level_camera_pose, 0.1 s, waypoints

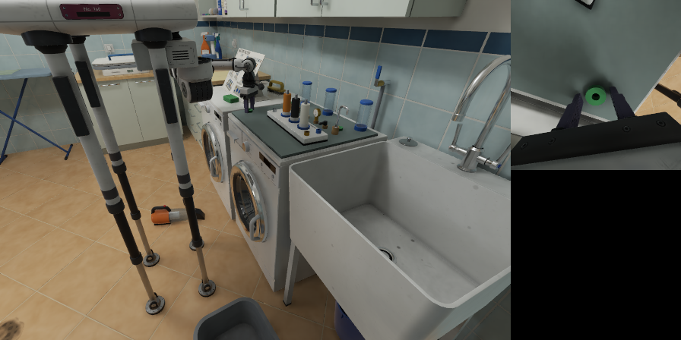R -36 430 1304, -1 100 0, -49 -1 -87, 50. Base. Camera 1307, 0 53 85, 100 1 0
R491607576499600500451499413050 B500500500

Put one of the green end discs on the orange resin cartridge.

R491607576500600500451500413010
